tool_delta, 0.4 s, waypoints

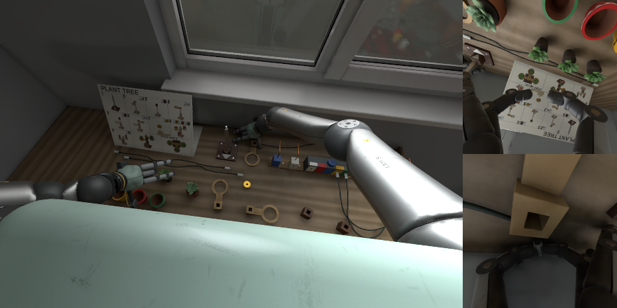R 103 793 560, -18 90 40, -97 -9 -22, 6, tips 0 -14 127, 23 98 133, 0 10 130, -23 86 141. L -315 615 267, 9 81 57, -98 16 -8, 22, tips 0 21 129, 23 -103 129, 0 -19 131, -23 -103 129. Base. Camera 1555, 0 88 48, 100 0 0

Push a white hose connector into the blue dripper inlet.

R493505472500496498494t500515491i500490507m500476481r500492504 L500500501500500500499t500500500i500500500m500500500r500500500 B500500500
